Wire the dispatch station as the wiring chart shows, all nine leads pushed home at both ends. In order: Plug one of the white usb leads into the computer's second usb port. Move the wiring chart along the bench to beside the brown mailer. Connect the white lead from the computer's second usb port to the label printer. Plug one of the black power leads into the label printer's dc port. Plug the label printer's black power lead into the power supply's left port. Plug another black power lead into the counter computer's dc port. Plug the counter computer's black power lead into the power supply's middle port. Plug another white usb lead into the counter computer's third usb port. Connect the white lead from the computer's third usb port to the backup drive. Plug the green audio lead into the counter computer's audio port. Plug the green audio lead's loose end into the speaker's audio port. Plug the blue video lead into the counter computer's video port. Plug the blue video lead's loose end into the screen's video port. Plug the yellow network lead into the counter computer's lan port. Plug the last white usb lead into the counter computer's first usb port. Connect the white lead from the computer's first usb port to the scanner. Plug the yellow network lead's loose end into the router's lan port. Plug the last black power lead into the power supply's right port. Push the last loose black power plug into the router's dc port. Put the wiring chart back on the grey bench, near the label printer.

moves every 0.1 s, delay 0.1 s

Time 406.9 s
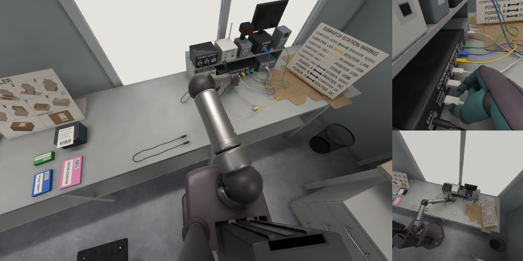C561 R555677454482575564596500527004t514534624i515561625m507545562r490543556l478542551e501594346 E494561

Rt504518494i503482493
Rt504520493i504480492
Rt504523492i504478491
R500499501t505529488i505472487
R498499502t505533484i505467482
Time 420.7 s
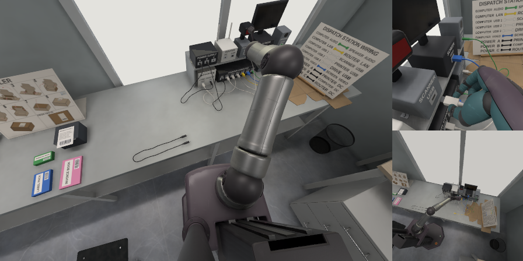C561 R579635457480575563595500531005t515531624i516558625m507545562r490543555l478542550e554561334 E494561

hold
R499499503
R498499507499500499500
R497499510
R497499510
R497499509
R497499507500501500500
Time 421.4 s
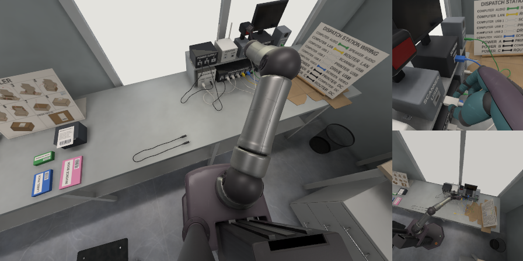C561 R579635460480575563595500531005t515531624i516558625m507545562r490543555l478542550e554564336 E494561

R497499505500502500500
R497498504500504500500
R497498502
Rt503514496i502487496l501500501
Rt504516495i503485494
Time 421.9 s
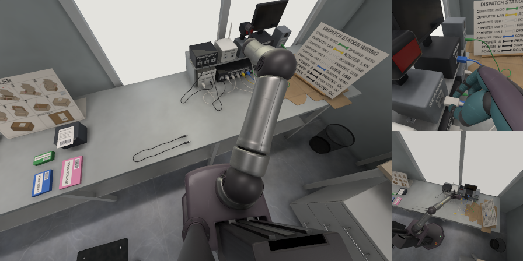C561 R578635462482576563596500527005t514532624i516558625m507545562r490543555l478542550e552566338 E494561

Rt504519494i503482493
Rt504521493i504479492
Rt504523491i504478490
Rt504524491i503476489
Rt505523491i501475488
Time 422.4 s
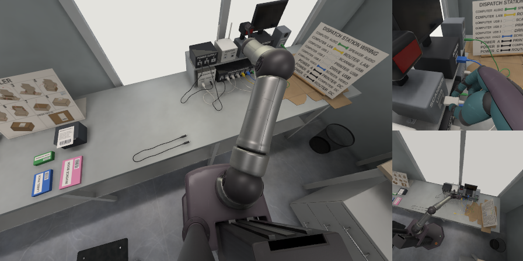C561 R578635462483576563596500527004t514533623i518559626m507545562r490543555l478542551e552566338 E494561

hold
hold
hold
Rt506523491i504476490
R499500500
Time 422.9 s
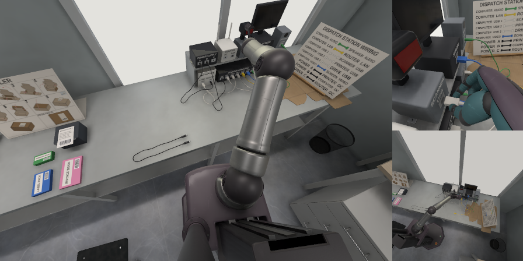C561 R578635462483576563596500527004t514533624i516558625m507545562r490543555l478542551e552566338 E494561

hold
Ri503475488
hold
hold
Rt506523491i504477490
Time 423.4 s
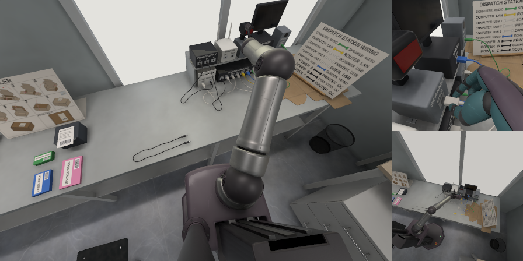C561 R578635462483576563596500527004t515533624i516558625m507545562r490543555l478542551e552566338 E494561

hold
hold
Ri501475488
hold
hold
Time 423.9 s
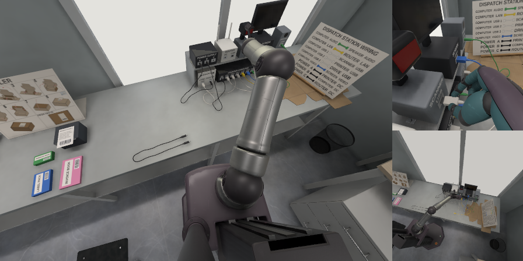C561 R578635462483576563596500527004t516533624i519558626m507545562r490543555l478542551e552566338 E494561

hold
hold
hold
R495500502t507527489i503472486
R492501503t508532485i504467482
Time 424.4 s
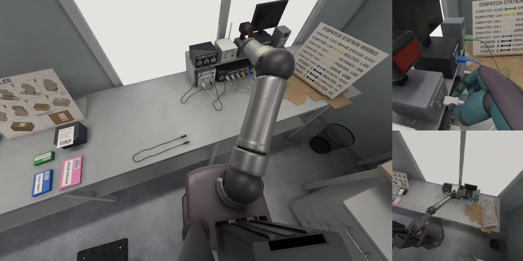C561 R578635462483576563596500527004t516533624i519558626m507545562r490543555l478542551e552566338 E494561

hold
R494501503t507533484i507468483
hold
hold
hold
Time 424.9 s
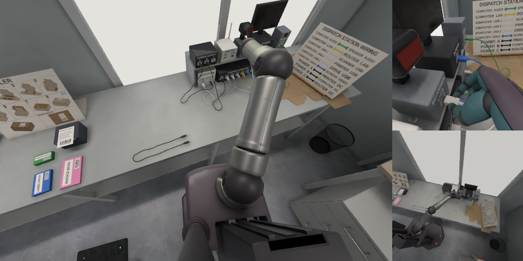C561 R577635463483576563596499527004t517533623i516558625m507545562r490543555l478542551e551566339 E494561

hold
hold
hold
hold
hold
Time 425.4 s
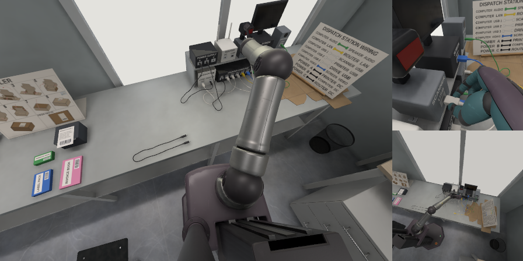C561 R577635463483576563596499527003t517533623i516558625m507545562r490543555l478542551e551566339 E494561

hold
R496500504
R495500505
R494500506
R493500507
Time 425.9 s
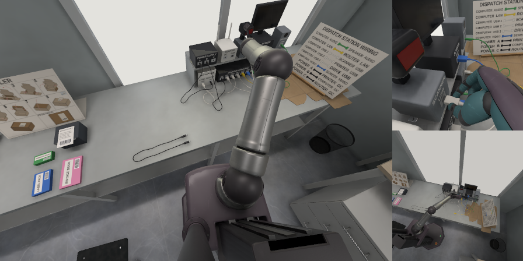C561 R577635463483576563596499526003t516533623i516558625m507545562r490543555l478542551e551567339 E494561

R492500508
R491500509
hold
R493501506
hold
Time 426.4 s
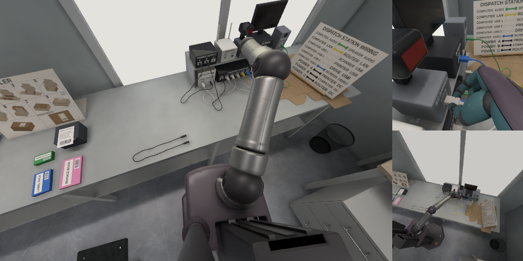C561 R576635464483576563596499526003t516534623i516559625m507545562r490543555l478542551e551568340 E494561

hold
hold
Rt507531486i507466482
hold
R496500503
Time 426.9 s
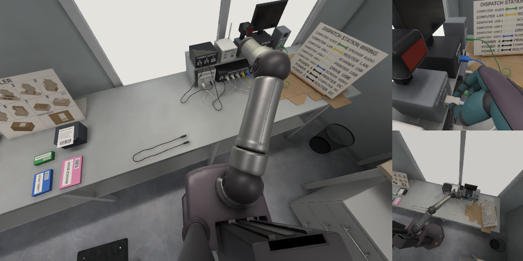C561 R576635464483576563596499526003t515534623i516559626m507545562r490543555l478542551e551568340 E494561

R501500498
R504500496
hold
R502500497
hold
